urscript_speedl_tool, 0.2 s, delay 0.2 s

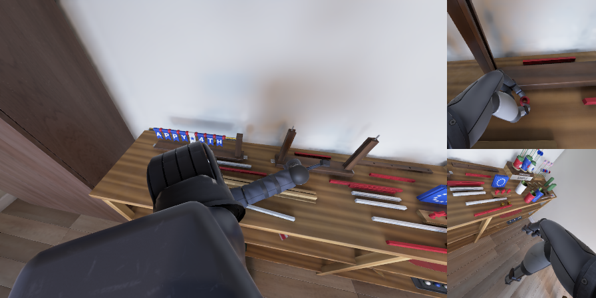R 501 311 -112, 0 100 0, 94 0 34, 96, tips 15 -12 123, 21 106 124, 4 106 125, -13 107 122, -28 104 102. L 379 614 428, 53 85 5, 9 0 -100, 8, tips 15 -29 124, 16 -61 125, 6 -44 66, -10 -40 58, -21 -40 53. Base. Head 70 46. Camera 1488, 0 72 70, 100 0 0

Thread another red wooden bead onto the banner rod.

speedl(in_tool([0.000, 0.000, 0.000, 0.00, 0.00, 0.00]), a=5) # right
rq_move(0) # right
set_thumb([0.000, 0.000, 0.000]) # right
set_index([0.000, 0.000, 0.000]) # right
set_middle([0.000, 0.000, 0.000]) # right
set_ring([0.000, 0.000, 0.000]) # right
set_little([0.000, 0.000, 0.000]) # right
speedl(in_tool([-0.117, -0.055, -0.205, 0.02, -0.34, 0.10]), a=5) # left
rq_move(255) # left
set_thumb([0.000, 0.000, 0.000]) # left
set_index([0.000, 0.000, 0.000]) # left
set_middle([0.000, 0.000, 0.000]) # left
set_ring([0.000, 0.000, 0.000]) # left
set_little([0.000, 0.000, 0.000]) # left
set_base([0.000, 0.000, 0.00])
set_head([0.00, 0.00])
